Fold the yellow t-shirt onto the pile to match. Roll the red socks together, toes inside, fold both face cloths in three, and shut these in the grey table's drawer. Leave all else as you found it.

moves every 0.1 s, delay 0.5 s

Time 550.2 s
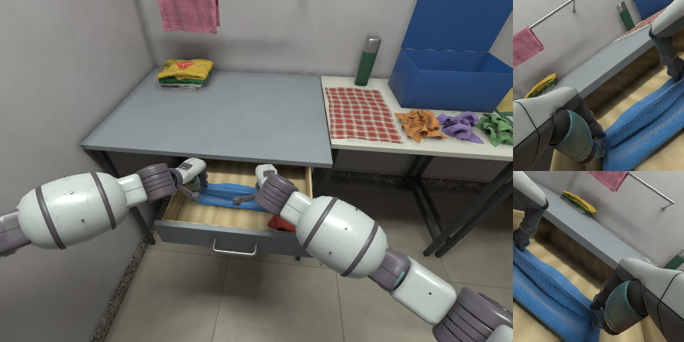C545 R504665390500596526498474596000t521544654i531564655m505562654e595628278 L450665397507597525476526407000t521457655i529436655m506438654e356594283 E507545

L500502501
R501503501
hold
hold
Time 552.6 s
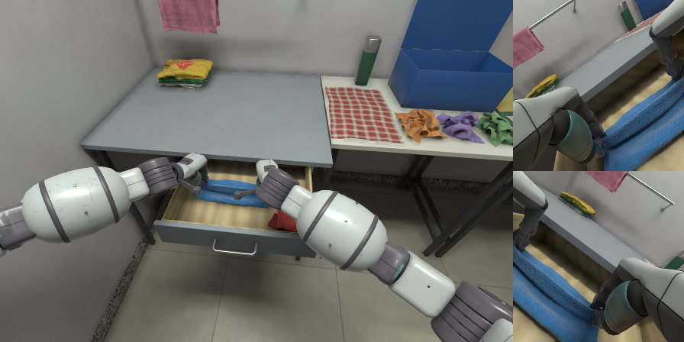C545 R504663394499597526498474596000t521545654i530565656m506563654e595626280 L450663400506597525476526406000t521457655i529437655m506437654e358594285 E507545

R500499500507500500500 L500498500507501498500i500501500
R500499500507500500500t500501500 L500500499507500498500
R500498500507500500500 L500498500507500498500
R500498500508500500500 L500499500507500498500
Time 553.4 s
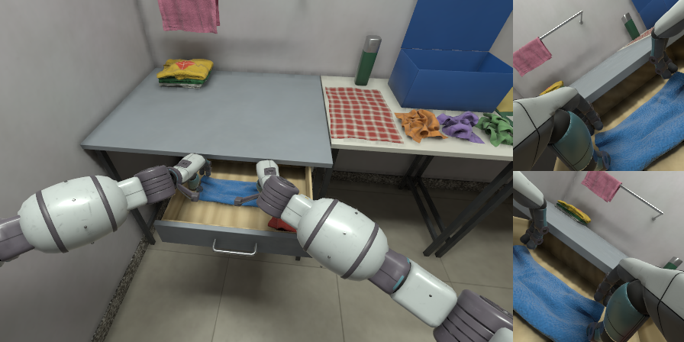C545 R504662395499593536498464593041t521527653i530588655m505589654e595628277 L450662401509593535477536410040t521473653i530412654m506412655e357597281 E507545

R500498501505500500500 L500499501505500499500
R500499500 L500499500
hold
R500499500
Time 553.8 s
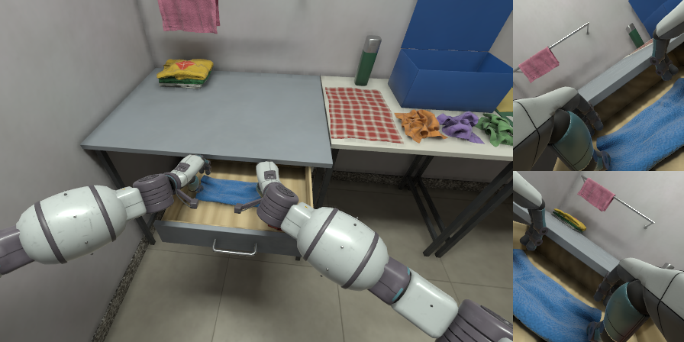C545 R504661395499589545498455589040t521528653i530588655m505589654e596631273 L450661401512589544478545414040t521473653i530412654m506412655e357601277 E507545

hold
hold
hold
hold
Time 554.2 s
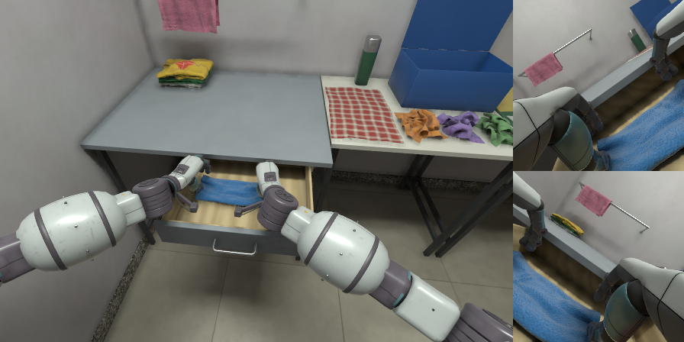C545 R504660395499587550498450587040t521528653i530588655m505589654e596631272 L450660402512587548478550416040t521473653i530412654m506412655e357604274 E507545

R500498500 L500498500
R500496499 L500496499
R500492498 L500492498
R500490497 L500490497
R499487495 L499487495
R499486493 L498486494
R499486493 L499485493
R499487493 L500487493
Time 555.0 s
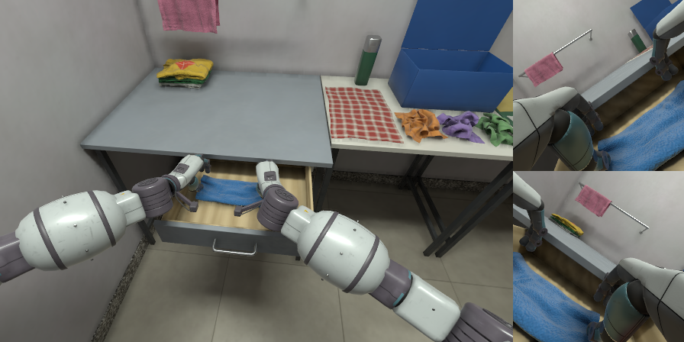C545 R504659395499587550498450587040t521528653i530588655m505589654e597631272 L450659401512587548478550416040t521473653i530412654m506412655e356603274 E507545

R499492496e504497501 L500492495
hold
R500500500
L500500501
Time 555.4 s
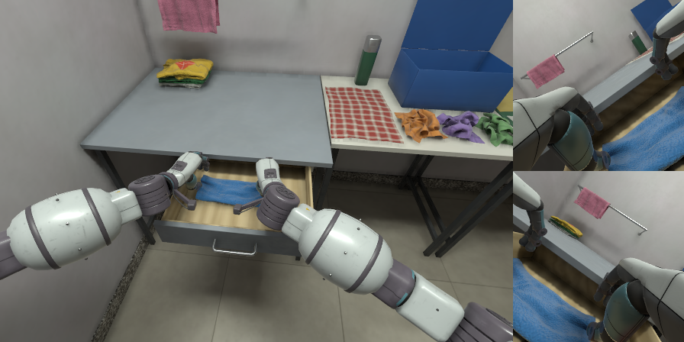C545 R504654393499587550498450587040t521528653i530588655m505589654e597631272 L450654400512587548478550416040t521473653i530412654m506412655e354601274 E507545

hold
R500494500t500496500i500504500m500504500 L500494500t500503500i500496500m500496500
R501485501t500492500i500508500m500507500 L501485500t500507500i500493500m500493500
R502476501501499500500t500489500i500511500m500510500 L502477501500501500500t500510500i500490500m500490500e495486505
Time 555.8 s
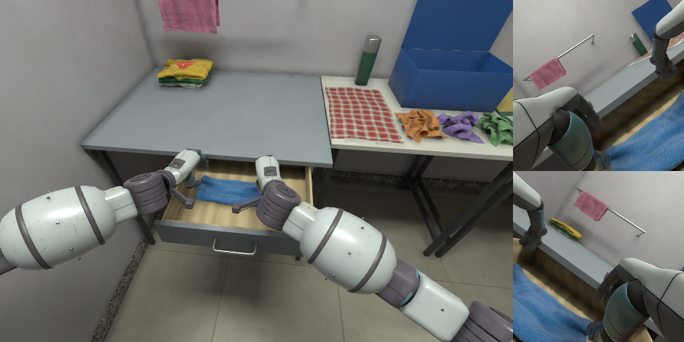C545 R504651391499587550498450587040t521528653i530588655m505589654e598630273 L450651398512587548478550416040t521473653i530412654m506412655e353599273 E507545

R503475501501498500500t500488500i500511500m500511500 L503475502500502500500t500511500i500489500m500489500e495484506
R504475502t500488500i500511500m500511500 L503475502501502499500t500511500i500489500m500489500e495486505
R505475504500498500500t500488500i500511500m500511500 L504475503501502499500t500512500i500489500m500489500
R504475504500497500500t500489500i500511500m500511500e511487509 L504476503501503500500t500512500i500489500m500489500
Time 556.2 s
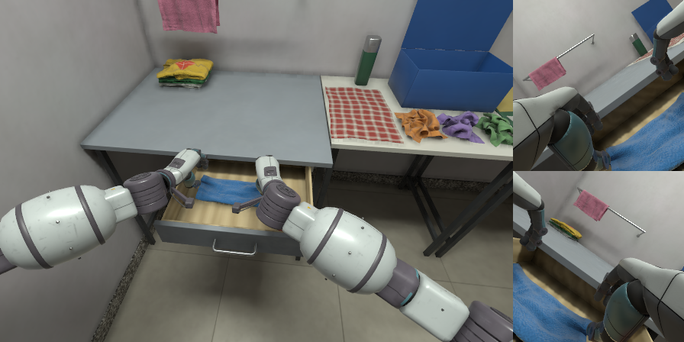C545 R504650391499587550498450587041t521527653i530589655m505589654e598630273 L450650398512587548478550416041t521473653i530411654m506411655e353599273 E507545

R505474504501496500500t500489500i500511500m500511500e513485508 L505476504500503500500t500512500i500489500m500489500
R506476504501495501500t500489500i500511500m500511500e514484506 L506476505500504500500t500511500i500489500m500489500
R507477505501494501500t500488500i500511500m500511500 L507476505501506499500t500511500i500489500m500489500
R508476506501493501500t500489500i500509500m500512500 L506476506502507499500t500511499i500489500m500489500
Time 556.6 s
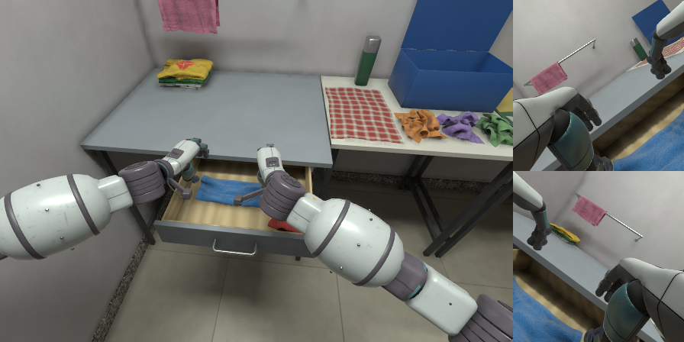C545 R505641392498586551496449586068t521514653i530602655m505602654e601627275 L451641398514586549477550417066t521485653i530399654m506398655e351594275 E507545

R508478505501491500500t500490499i500506500m500511500 L506478505502508499500t501511498i500494500m500489499
R508478506502490501500i500506499 L506478506502509499500i500494499m500492500
R509478507503489501500 L507478507503510498500
R511478509504488502500e525476500 L508478510503511498500
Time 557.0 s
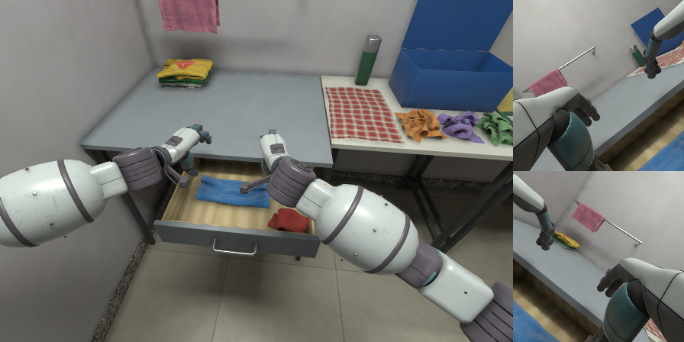C545 R507631393496586551492449585096t521500653i530616655m505616654e606621278 L453631400516586549473551418095t521500653i530385655m506384655e350589278 E507545

R514477514505487502500e527472500 L511479513504511498500
R516479519505487502500e525470502 L514478518504512497500
R518479523505486503500 L517479523505512496500
R520479526505487504500 L517478527505512496500
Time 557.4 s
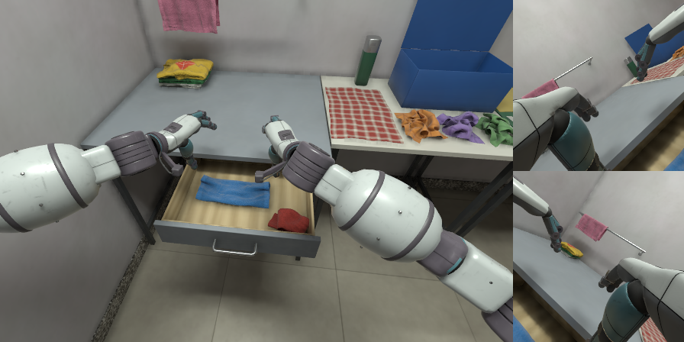C545 R510621396488584552481446582119t521487652i530628654m505630655e615613279 L457621402523584549464554424119t522513652i530372654m506370655e348582280 E507545

R521480527505488504500 L517481526504511496500
R519483526505489503500 L517481526504510496500
R518484525505490503500 L515484525504508496500
R517485525504491504500 L515484524504508496500
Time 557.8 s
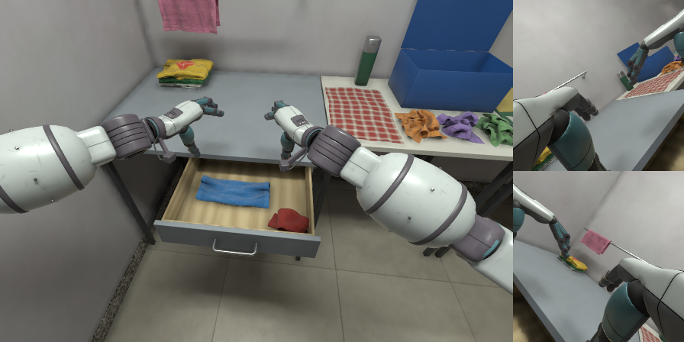C545 R514613401479581555470441575119t521486652i530628654m505630655e622604280 L461613407532581549455559432119t522514652i530370654m506369655e349577285 E507545

R517485525504491504500 L514486524503508497500
R517485524504492504500 L515485524503507497500
R518486524504492504500 L515487523503507497500
R518487524504493503500e495443520 L514488522503507496500
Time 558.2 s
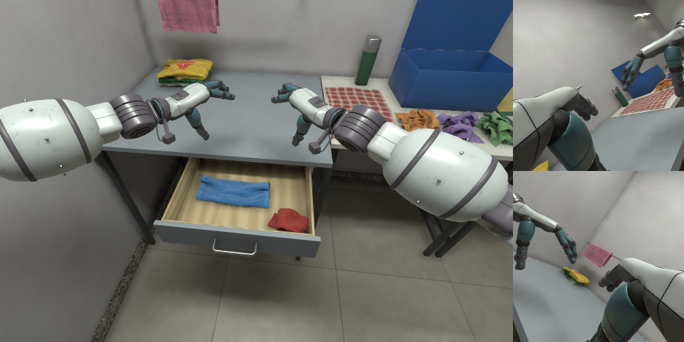C545 R520605411467576556460435565119t521486652i530628654m505630655e629590282 L468605417544576549449565444119t522514652i530370654m506369655e354565295 E507545

R519484527505492504500e488452521 L516485526504507495500
R519485528505491505500e482465522 L518485529504507494500
R519483529505491506500e479474521 L519484529505508493500
R517485527505492505500e478489520 L517485527505507493500
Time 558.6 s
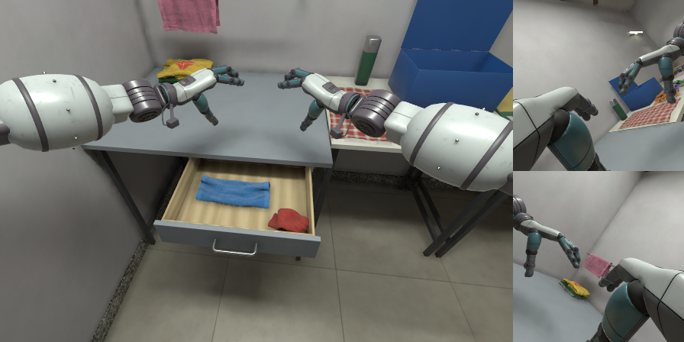C545 R526598421456570556456429555119t521486652i530628654m505630655e633570288 L475598427553571547447571453119t522514652i530370654m506369655e362552307 E507545

R514487522505493505500e480500516 L514487522505505493500
R511488517505495506500e483507513 L511488517504504493500
R507490511505497507500e488510508 L507490511504502493500
R503492506505499507500 L504492506504501493500
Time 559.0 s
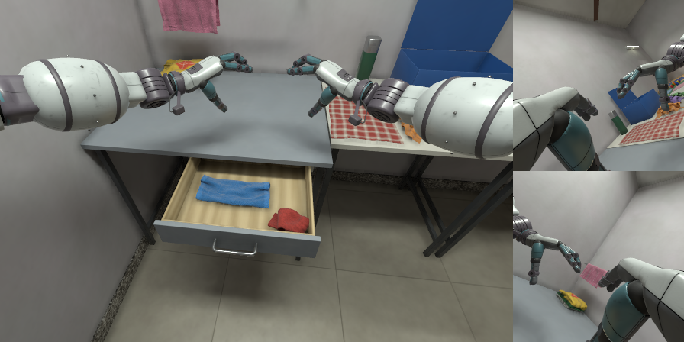C545 R533592431446563555455423545119t521486652i530628654m505630654e629551296 L482592437562564545448577462119t522514652i530371654m506369655e373547317 E507545

R500495502506502506500 L502494502505499493500
R500494500506504506500 L500494500505496493500
R500495498506507506500 L499495498505494492500
R499494498506509506500 L499495497505492492500
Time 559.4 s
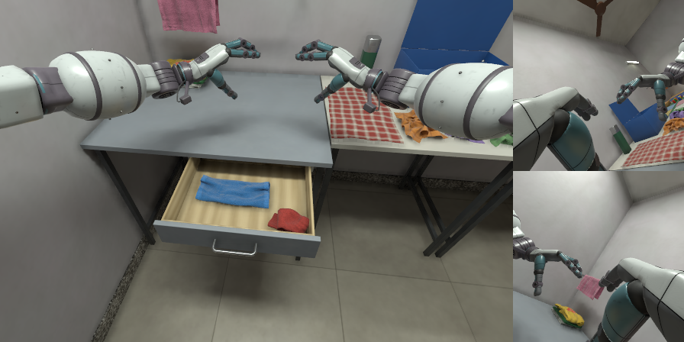C545 R539586440435555553457417535119t521486652i530628654m505630654e621549303 L488586446572555543453584472119t522514652i530371654m506369655e385549324 E507545

R496496497506510506500 L500495498505490492500
R496496497507512507500 L500496498505488493500
R495496497507513507500 L500496498506487493500
R494497497507515506500 L500496497507486493500
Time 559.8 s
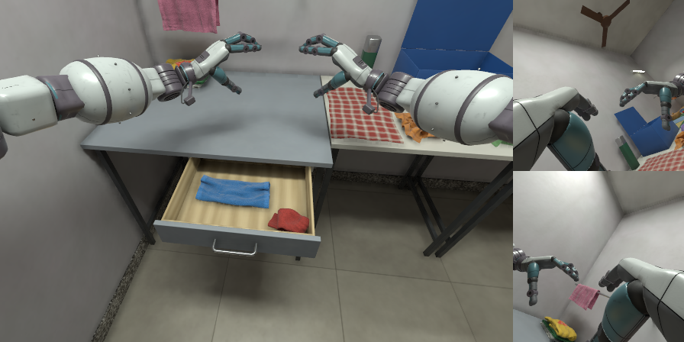C545 R540583442432545557465411529119t521486652i530628654m505630654e620555303 L489583448576545547461589477119t522514652i530371654m506369655e386555324 E507545

R493496497508516505500 L500496496507485493500
R492498496509517505500e481563485 L500496496508484493500
R491497496510517505500e473563486 L500497497508483493500
R491497495510517505500 L499497497509483493500
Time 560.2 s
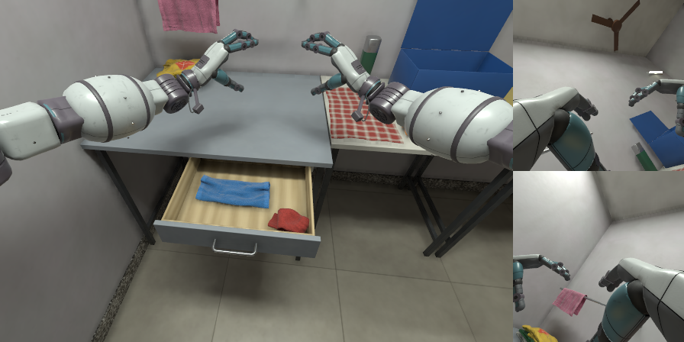C545 R539580442437534570477406525119t521486652i530628654m505630654e624566298 L488580448573534559473594478119t522514652i530371654m506369655e383567320 E507545

R490498495510517504500 L498498497509483494500
R489498495510517503500 L497497497510483495500e526539489
R488498495511517503500 L497498497510484495500
R487498494511516503500 L496498497510485496500
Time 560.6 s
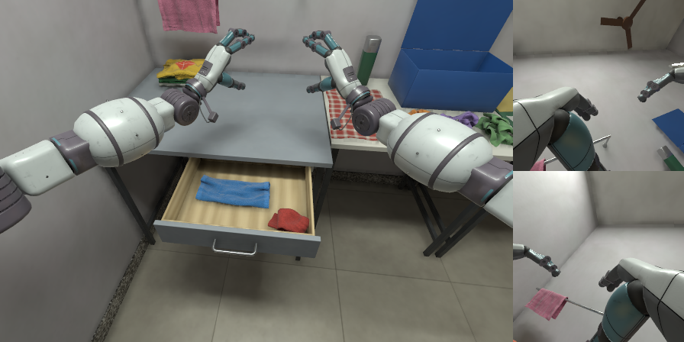C545 R537578441451523584488403520119t521486652i530628654m505630654e621589292 L487578447562523575485597483119t522514652i530371654m506369655e383586313 E507545

R487499494511515502500 L495499497510486496500
R486499493511513501500 L494498497511487497500
R485498493511511501500 L494498497511489497500
R485499493511509501500 L492499498511491497500
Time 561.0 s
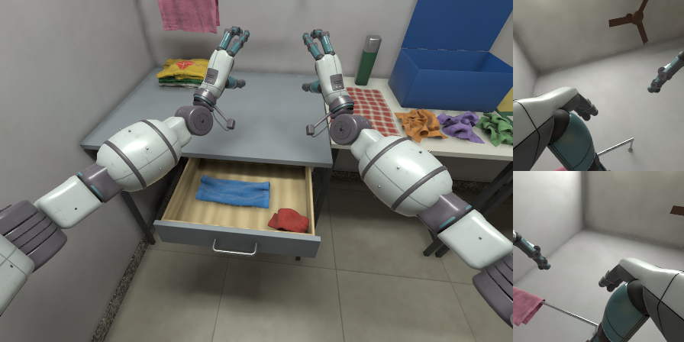C545 R535576440471509595497400509119t521486652i530628654m505630654e607610287 L485576447544509589496600492119t522514652i530371654m506369655e392606307 E507545

R484499492512507500500 L490500498511494497500
R484500490512504500500 L487500498511496498500
R483500489511502500500e489497508 L486499497511498498500e501494506
R483499489511501500500 L485500496512499498500
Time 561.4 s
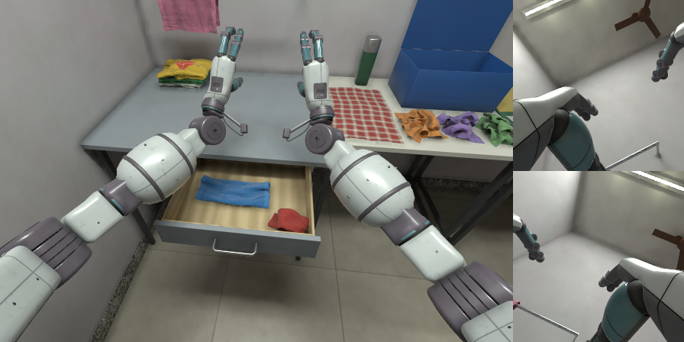C545 R532574437491494599500400494119t521486652i530628654m505630654e593621287 L482575446526494596501600506119t522514652i530371654m506369655e400614305 E507545

R482500488512500499500 L484500496512500498500
R481502487512500499500 L483501497511500498500
R479501486512500500500e488495509 L481501497511500498500
R478501486511500500500e487494510 L481501496511500498500
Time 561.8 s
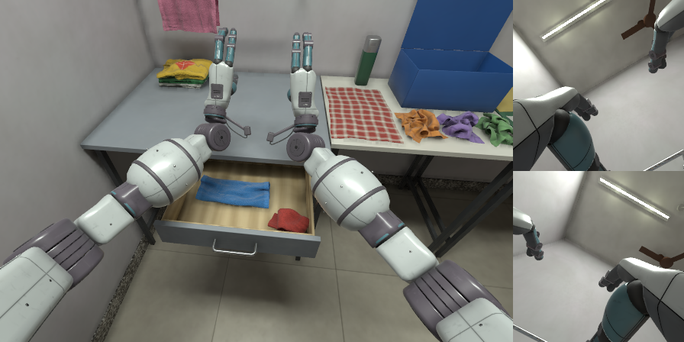C545 R526574434501479598500402479119t521486652i530628654m505630654e584623289 L477574445516479596504598521119t522514652i530371654m506369655e404616306 E507545

R485500490508500500500 L486501497508500499500
L494500499
R500500499 L499500500501500500500
L501499500
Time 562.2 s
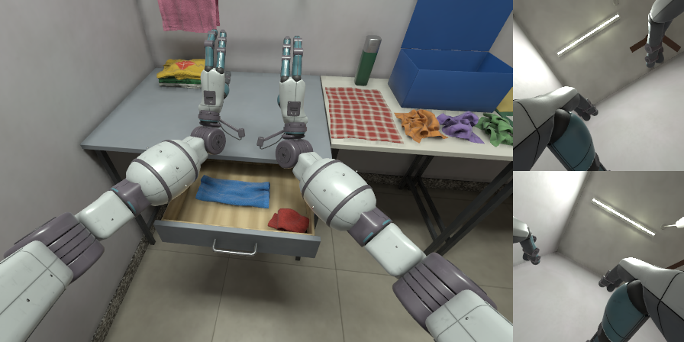C545 R519573428502463593499407463119t521486652i530628654m505630654e579622291 L471573443514463592506593536119t522514652i530371654m506369655e405613308 E507545

hold
hold
hold
hold
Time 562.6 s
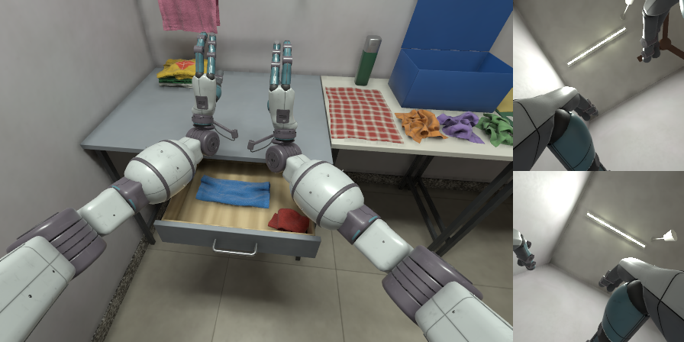C545 R513573424502453588499412453119t521486652i530628654m505630654e576620294 L465573442514453587507588546119t522514652i530371654m506369655e406612309 E507545

hold
hold
hold
hold
hold
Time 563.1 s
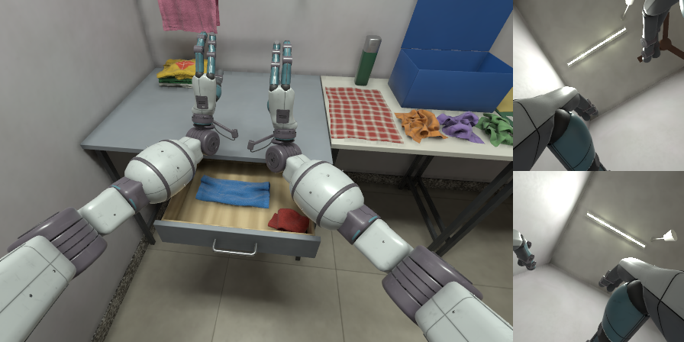C545 R513573424502453588499412453119t521486652i530628654m505630654e576620294 L465573442514453587507588546119t522514652i530371654m506369655e406612309 E507545

hold
Le495493504
Le491486507
Le489482509
Le490481509
Le491482508
L500499500
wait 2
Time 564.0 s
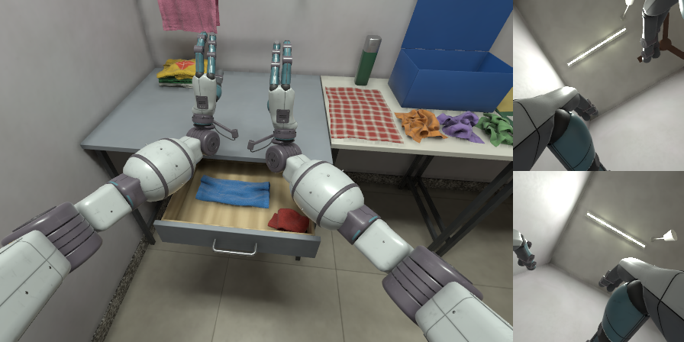C545 R513573424502453588499412453119t521486652i530628654m505630654e576620294 L466573442514453587507588547119t522514652i530371654m506369655e404609311 E507545

hold
hold
hold
Re504495503
